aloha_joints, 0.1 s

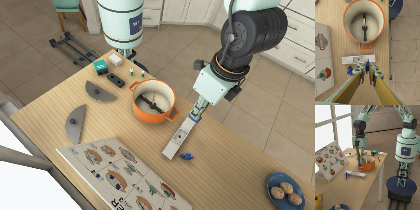R joints 27 46 91 1 42 -17, 800 -388 1035, 3 -1 -100, 18 98 0, 11. Torso joints 235. Base. Camera 794 -729 1539, -23 45 -86, 78 61 12
[0.471, 0.797, 1.588, 0.015, 0.726, -0.299, 0.06, 0.235, 0.000, 0.000, 0.000]

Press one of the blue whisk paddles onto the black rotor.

[0.506, 0.742, 1.686, 0.016, 0.709, -0.405, 0.00, 0.235, 0.000, 0.000, 0.000]
